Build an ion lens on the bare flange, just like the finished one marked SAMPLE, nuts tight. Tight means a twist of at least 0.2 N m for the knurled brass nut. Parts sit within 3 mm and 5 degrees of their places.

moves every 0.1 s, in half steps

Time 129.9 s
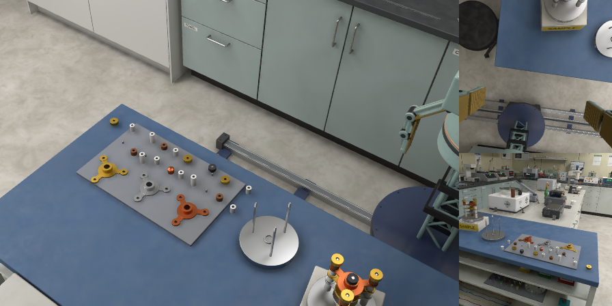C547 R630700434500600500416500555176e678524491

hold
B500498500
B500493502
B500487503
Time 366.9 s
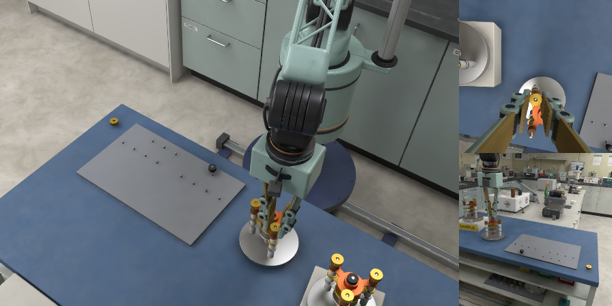C547 R543733418500600500417500555022e568598522

R499500498498578501500
R499500498498580501500
R499500498500580500500
R499500498500580500500
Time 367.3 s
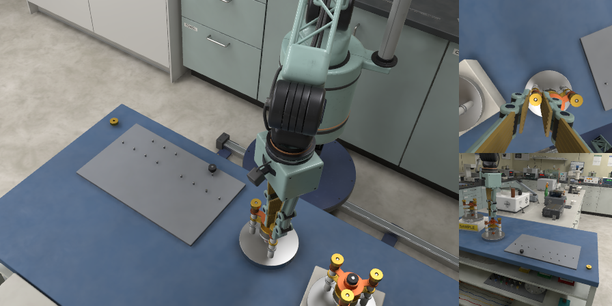C547 R543733418500600500463500593022e568598522

R499500498500580500500
R497500500500578500500
R497500500500578500500
R497500500500580500500
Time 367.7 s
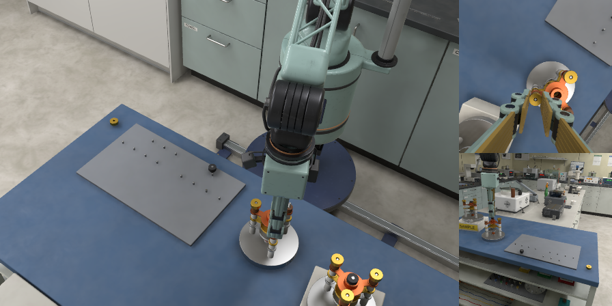C547 R543733418501600500515500599022e568598522

R497500500500580500500
R497500500501580502500
R497500500501580502500
R497500500500578500500
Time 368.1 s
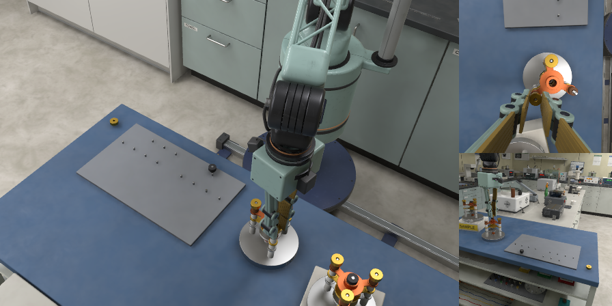C547 R543733418500600500575499566022e568598521

R498502501500580500500
R498502501500580500500
R498502501500580500500
R498502501500570500500
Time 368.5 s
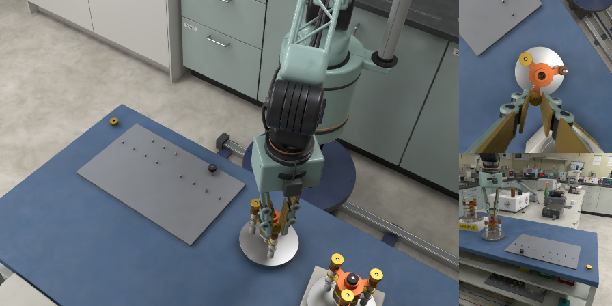C547 R542733418501600500599499512022e568598522

R498502501501538502500
R498502501501510502500
hold
R498502501500500500500
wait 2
R500500500500500500500
hold
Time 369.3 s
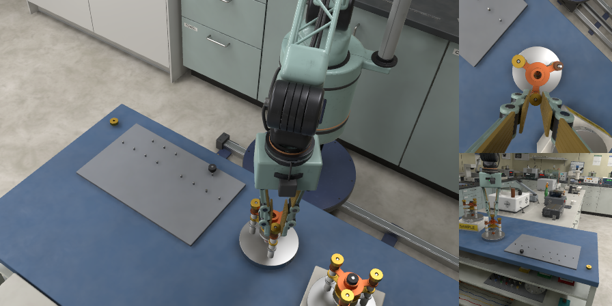C547 R542733418500600500600500501022e568598522

hold
hold
R498500501500466500511
R498500501500434500500
R498500501500422500500
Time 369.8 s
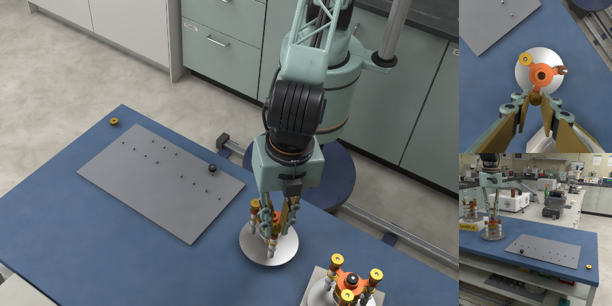C547 R542733418500600500598500518023e568598522

R500500500500420500500
R500500500500420500500
R500500500500420500500
R500500500500420500500
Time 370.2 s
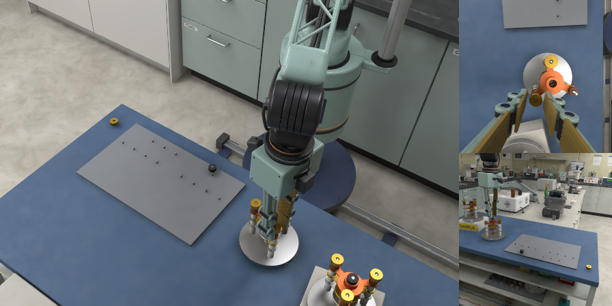C547 R542733418500600500565500576033e568598522

R502500499500420500500
R500500500500420500500
R500500500500420500500
R500500500500422500500
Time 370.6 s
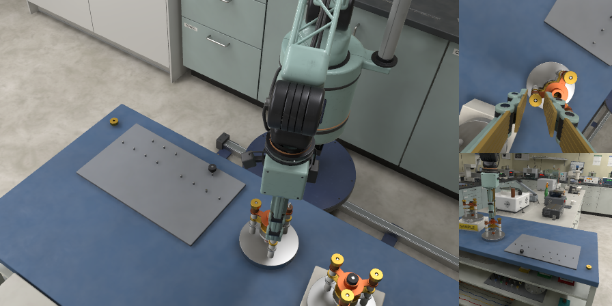C547 R542733418500600500509500600033e568598522

R500500500500422500500
R500500500500420500500
R500500500500420500500
R500500500500420500500
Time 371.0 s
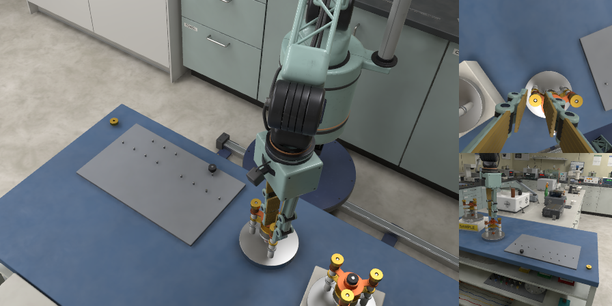C547 R542733418500600500457500590033e568598522

R500500500500422500500
R500500500500420500500
R500500500500420500500
R500500500500422500500
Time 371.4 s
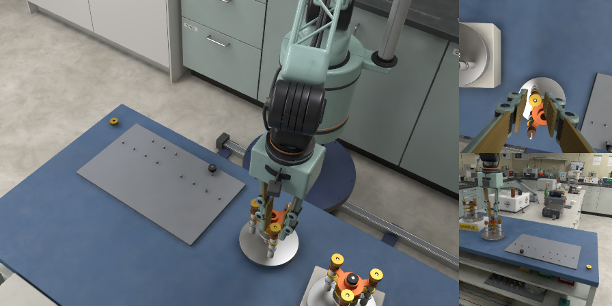C547 R542733418500600500413500549033e568598522

R500498500500422500500
R500500500500420500500
R500500500500420500500
R500500500500420500500
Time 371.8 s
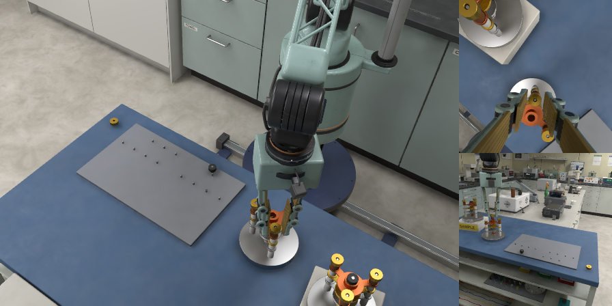C547 R542733418500600500400500491033e568598522

R500500500500420500500
R500500500500422500500
R500500500500422500500
R500500500500420500500
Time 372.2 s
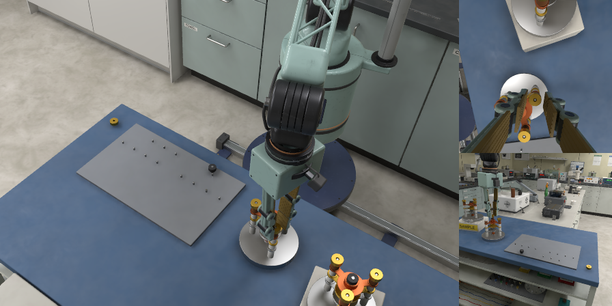C547 R542733418500600500423500436033e568598522

R500500500500420500500
R500500500500420500500
R500498500500420500500
R500500500500420500500
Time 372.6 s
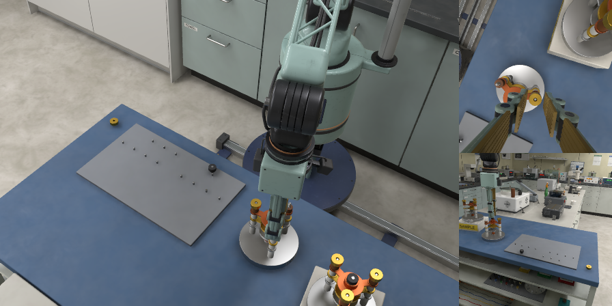C547 R542733418500600500482500402033e568598522

R500500500500422500500
R500500500500422500500
R500500500500420500500
R500500500500420500500
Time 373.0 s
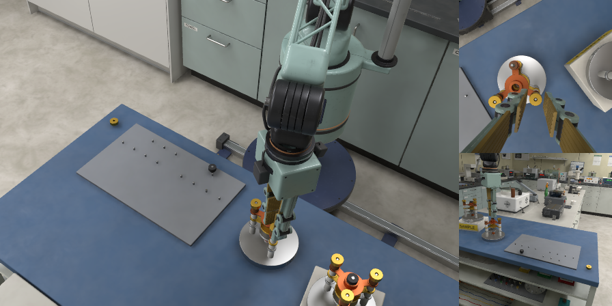C547 R542733418500600500542500409033e568598522

R500500500500420500500
R500500500500420500500
R500500500499458498466
R500500500499522498500
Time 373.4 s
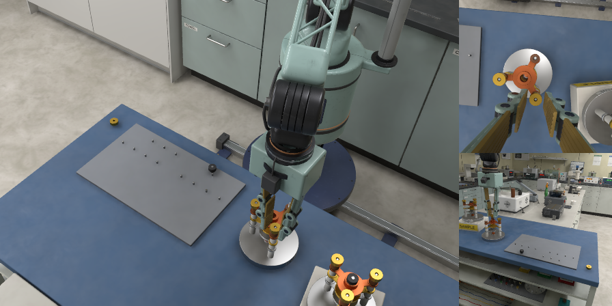C547 R542733418500600500581500441034e568598522

R500500500500568500500
R500500500500582500500
R500500500500582500500
R500500500500580500500
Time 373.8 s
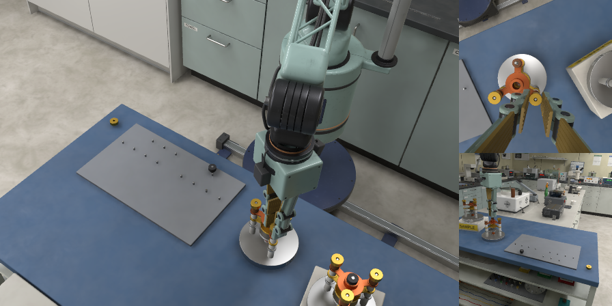C547 R542733418500600500537500407023e568598522

R500500500500580500500
R500500500500580500500
R500500500500580500500
R500500500500580500500
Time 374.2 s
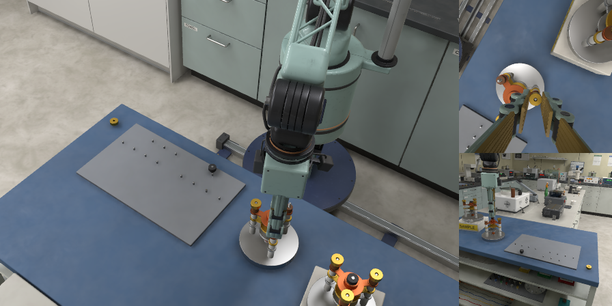C547 R542733418500600500484500401023e568597522

R499500498500574500500
R499500498500546500500
R499500498500516500500
hold
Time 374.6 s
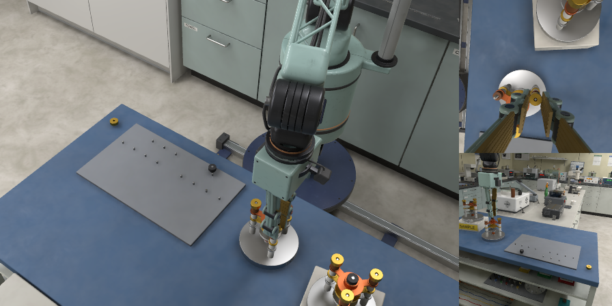C547 R542733418500600500444500417023e568598522

hold
R499500498500532500500
R499500498500568500500
R499500498500580500500
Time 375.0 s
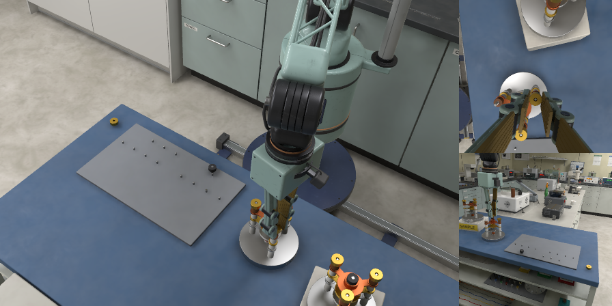C547 R542733418500600500425500434023e568598522

R499500498500578500500
R499500498500580500500
R499500498500580500500
R499500498500578500500
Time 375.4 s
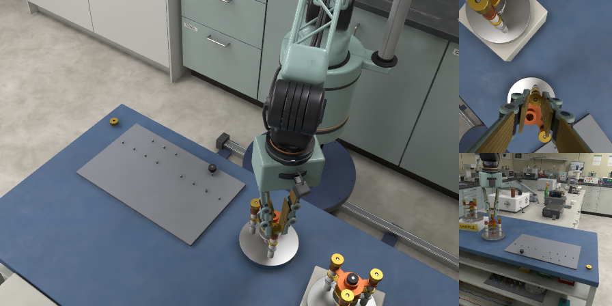C547 R542733418500600500401500489023e568598522

R499500498500580500500
R499500498498580501500
R499500498498580501500
R499500498500580500500
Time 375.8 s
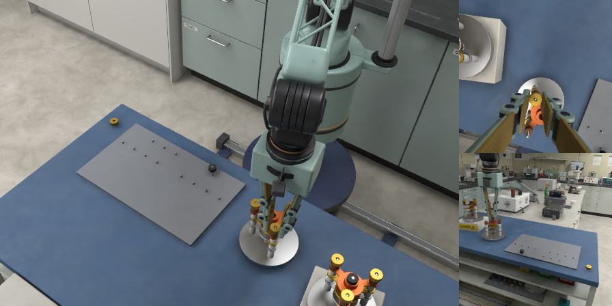C547 R543733418500600500409500541023e569597522

R499500498502580499500
R497500500500580500500
R497500500500580503500
R497500500500580503500
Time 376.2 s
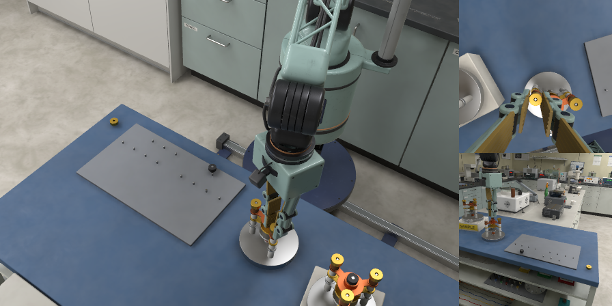C547 R543733418500600500455500589023e568598522

R500500500500582500500
R500502500499582498500
R500502500500580500500
R500500500500580500500
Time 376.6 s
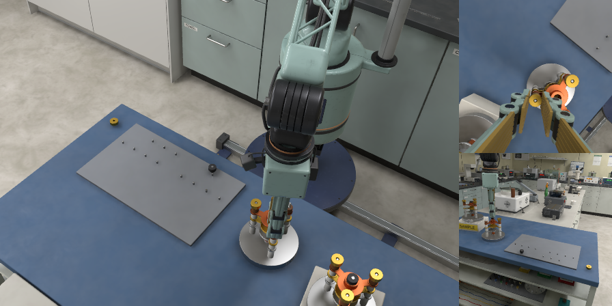C547 R542733418500600500515500599023e568598522

R502500499500580500500
R502500499500580500500
R502500499500578500500
R500500500500476500500
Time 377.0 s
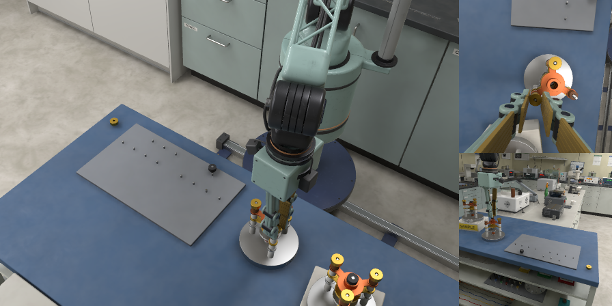C547 R542733418500600501568500574024e568598521

hold
hold
R500500500500494500500
hold
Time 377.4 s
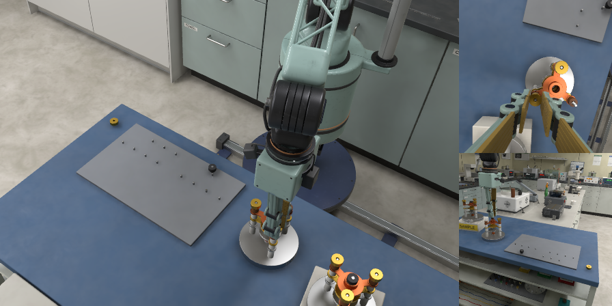C547 R542733418500600500547500588022e568598522

R500500500500510500500
R500500500500530500500
R500500500500546500500
R500500500500552500500
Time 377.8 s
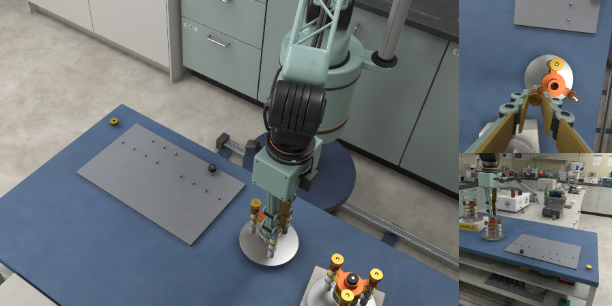C547 R542733418500600500563500578024e568598522

R500500500500544500500
R500500500500524500500
hold
hold
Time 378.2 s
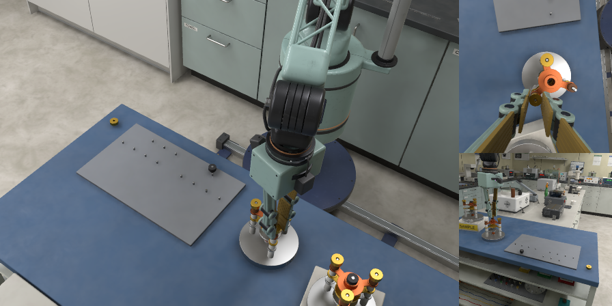C547 R542733418500600500577500564024e568598522

R500500500500500500510
R500500500500500500509
hold
hold
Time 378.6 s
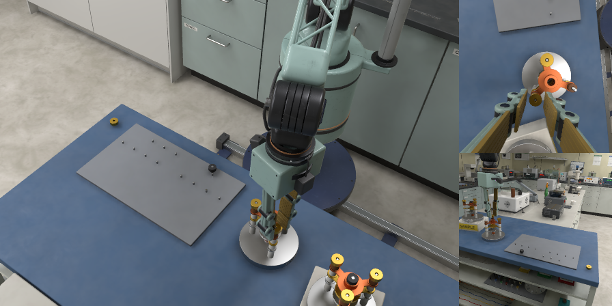C547 R542733418500600500577500564034e568598522

hold
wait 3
R487470513500492500500
R472444529500482500500
R445448556499468498500
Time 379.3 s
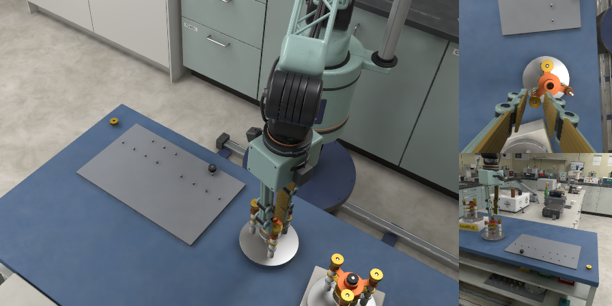C547 R540727421500600500573500569033e568595526

R423478574500458500500
R411498587502452499500
R411502590502448499500
R411510590503446500500
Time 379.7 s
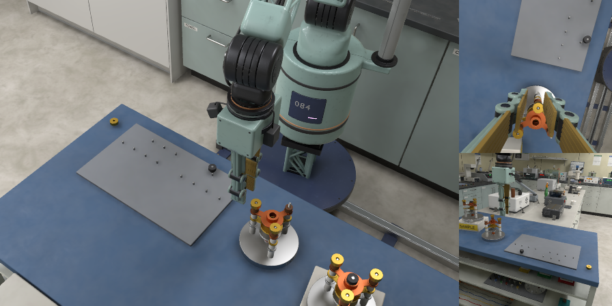C547 R522724439501600499544501590033e560588538

R413512590503444503500
R412516588503444503500
R412518588504442502500
R411520587504440502500
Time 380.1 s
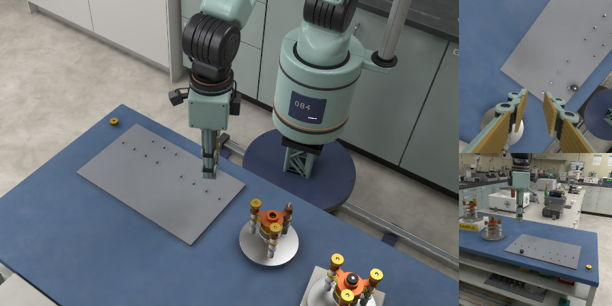C547 R503728458501600499502501600033e552584548

R414520587503440503500
R412522588503440503500
R412524588503440503500
R414526587503440503500
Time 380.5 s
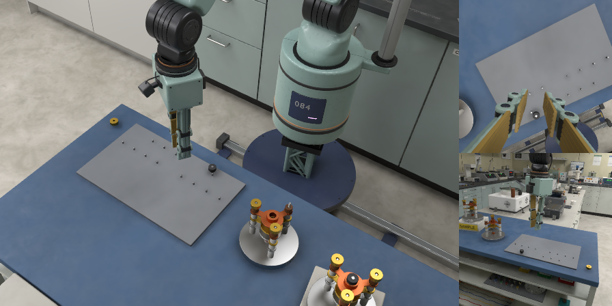C547 R484732477501600499457502590033e542583557

R414526587503440503500
R412528585503440503500
R414528587503442503500
R414530587504444505500
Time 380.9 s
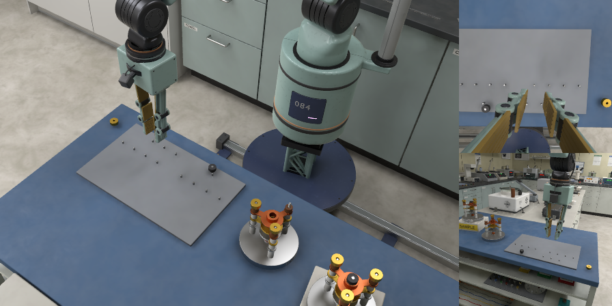C547 R465738496502600499422502562033e532584564

R414530587504444505500
R412532585503446503500
R412534585503448503500
R414536584503450503500
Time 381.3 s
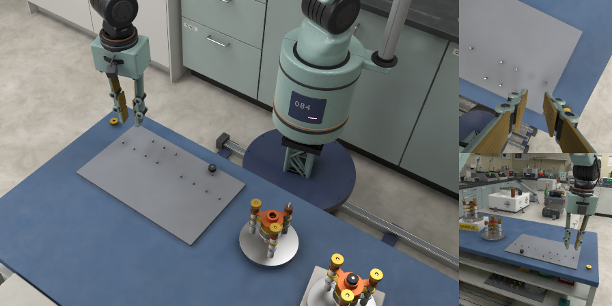C547 R447745515502600499403502525033e520587570

R420536579503456503500
R434532565501466504500
R454528545502476506500
R477514522504488505500
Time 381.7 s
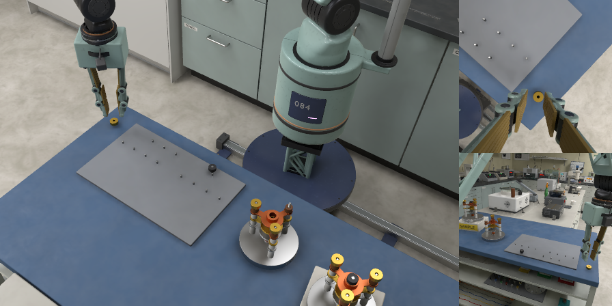C547 R433751528502600499400502499033e509591575

R492506506
hold
hold
R499516498
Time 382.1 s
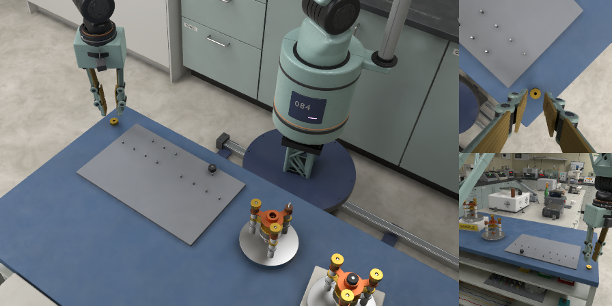C547 R432752530501600500400501496033e509592575

R500534500
R500544500
R502538499
R502528499
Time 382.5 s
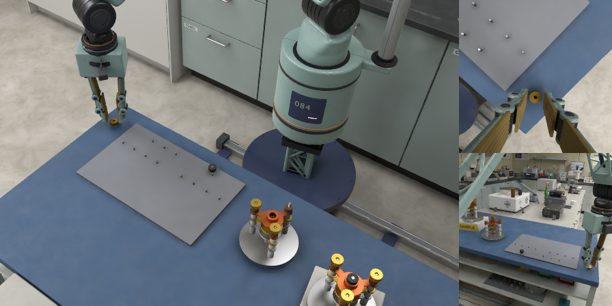C547 R432760530501600501400501496033e506595573

R500518500
hold
hold
R500500500
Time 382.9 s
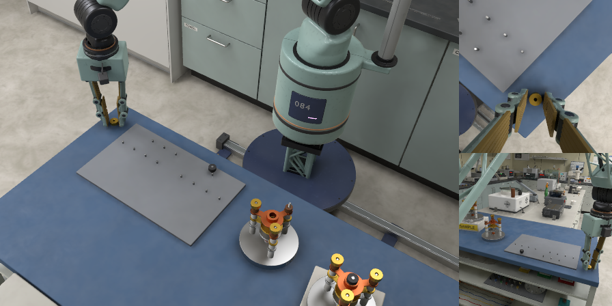C547 R432763530500600501400500496033e505596572

R500500500498500501467
hold
hold
R499502498
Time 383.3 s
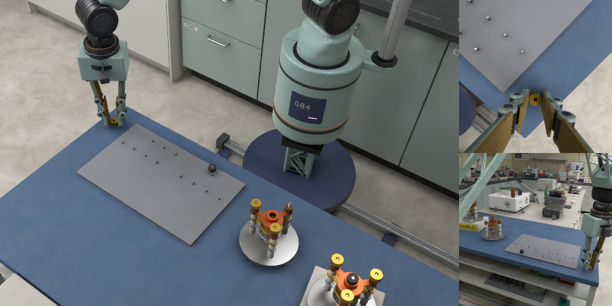C547 R432762530500600500400500496024e505595572

hold
hold
hold
hold
R500482500
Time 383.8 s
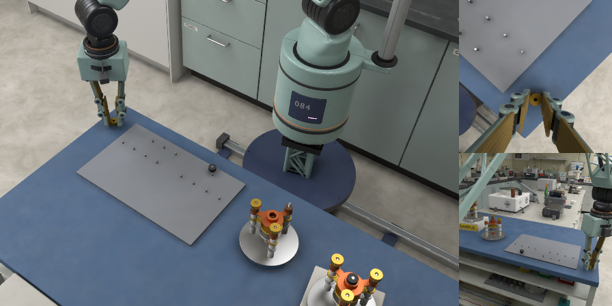C547 R432762530500600500400500496024e505596572

R505462496500498500500
R527446480500484500500
R552444459502468499500
R574448442503458500500
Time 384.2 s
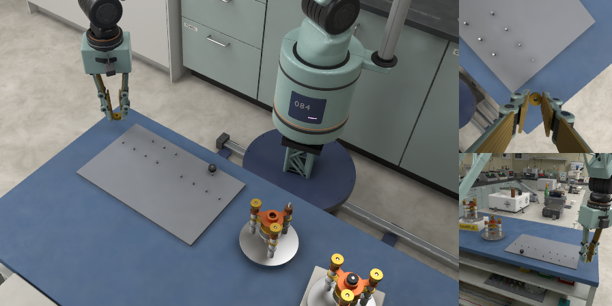C547 R437752525499600500401499484024e513590573

R583458434502454499500
R589466432500450497500
R590466430499446496500
R590470430499446496500
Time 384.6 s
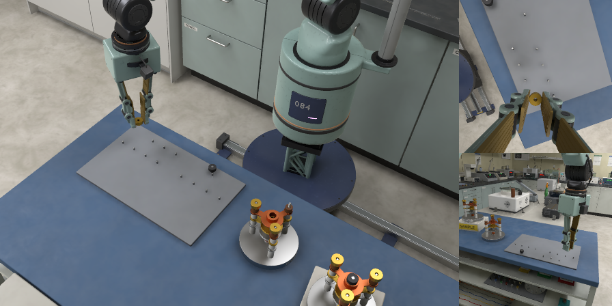C547 R454745512498600501412499453024e527584568

R589472429499444496500
R589474429499442496500
R591474428499440496500
R591474428499440496500
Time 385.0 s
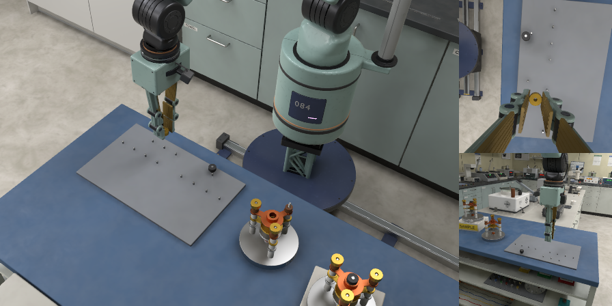C547 R476738495498600501444500417024e539581564

R591476428499440496500
R592478429498438494500
R592478429498438494500
R591478428497438497500
